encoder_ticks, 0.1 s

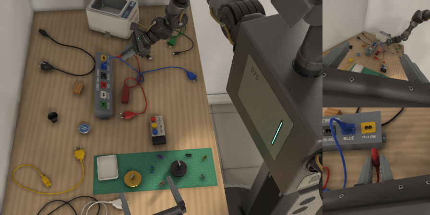R joints 1 83 -82 85 42 -8 -92, 330 -684 37, 76 -14 -63, -10 -99 9, 16. L joints 36 40 -32 120 -46 17 -117, 450 66 367, 4 -100 -7, -100 -4 2, 110. Torso joints 888. Camera 540 442 1263, -18 -55 -82, -95 31 0
2059,2995,1116,3015,2523,1951,1002,16,2455,2506,1680,3413,1521,2242,718,110,888

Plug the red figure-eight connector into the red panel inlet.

2084,3077,1130,3112,2428,1922,924,0,2455,2506,1680,3413,1521,2242,718,110,888
